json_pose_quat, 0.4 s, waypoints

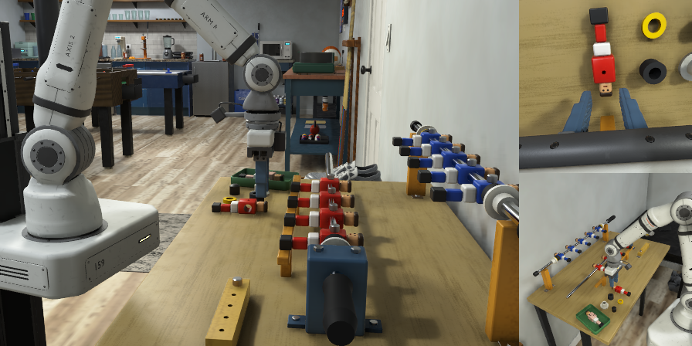R 435 136 51, 0 1 -100, -27 96 1, 34. Camera 816 -848 331, -36 91 -23, 93 37 0
{"arm": {"position": [0.435, 0.136, 0.051], "rotation": [0.000, -0.135, 0.991, 0.004], "gripper": 0.034}}

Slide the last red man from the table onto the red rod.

{"arm": {"position": [0.435, 0.136, 0.016]}}
